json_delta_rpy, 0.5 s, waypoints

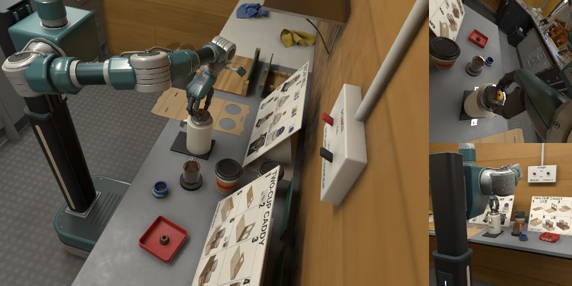R 487 79 191, -1 0 -100, -46 -89 0, 36, tips 15 21 124, 24 72 125, 6 72 125, -10 39 65, -22 40 58. Base. Camera 689 -745 912, -12 68 -72, 96 25 8

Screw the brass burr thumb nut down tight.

{"arm": {"position": {"x": 1.6, "y": -0.5, "z": 0.2}, "rotation": {"roll": 0.0, "pitch": 0.2, "yaw": 64.5}, "thumb": {"thumb_x": 0.0, "thumb_y": 0.1, "thumb_z": 0.0}, "index": {"index_x": 0.0, "index_y": 0.1, "index_z": 0.0}, "middle": {"middle_x": 0.0, "middle_y": -0.1, "middle_z": -0.6}, "ring": {"ring_x": 0.0, "ring_y": 1.0, "ring_z": 0.8}, "little": {"little_x": 1.0, "little_y": -1.0, "little_z": 1.0}}, "base": {"forward": 0.1, "left": 0.0, "turn_left": 0.0}}
